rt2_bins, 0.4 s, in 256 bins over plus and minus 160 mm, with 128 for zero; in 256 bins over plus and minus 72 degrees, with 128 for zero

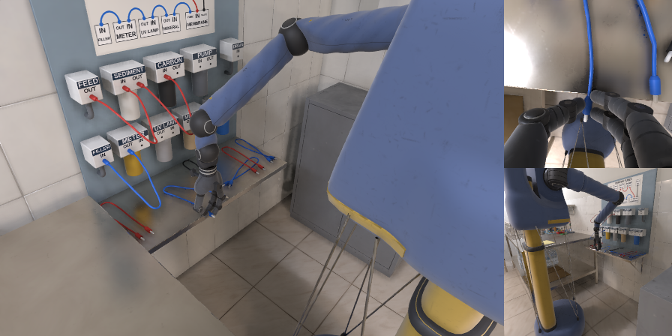R 646 122 783, 1 0 -100, 11 -99 0, 7, tips 0 -16 176, 15 13 178, -15 15 178. Base. Camera -124 678 1644, 58 -58 -57, -69 -73 4

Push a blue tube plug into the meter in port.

0 115 135 121 128 131 121 255 128 128 128 128 128 128 128 128 128 128 128 128
